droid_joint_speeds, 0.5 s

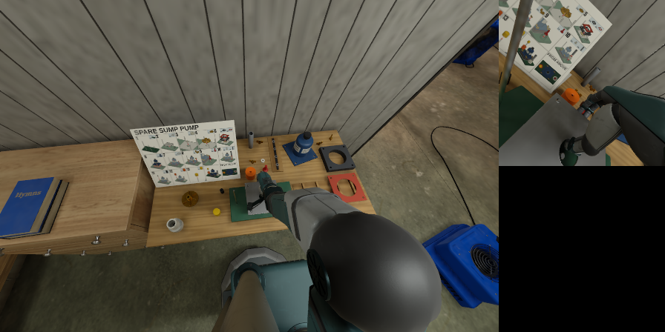R joints -91 33 128 -24 3, 33 499 932, -3 10 -99, 2 99 10, 49, tips 14 13 124, 23 76 125, 6 76 125. Torso joints 703. Base. Head 83 62. Camera -52 238 1635, 6 47 -88, 99 -12 0

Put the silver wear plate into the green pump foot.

[0.00, 0.02, 0.00, -0.02, 0.00, 0.65, 0.000, 0.000, 0.000, 0.000, 0.000, 0.000, 0.000, 0.000, 0.000, 0.000, 0.000, 0.000, 0.000, 0.00, 0.00]
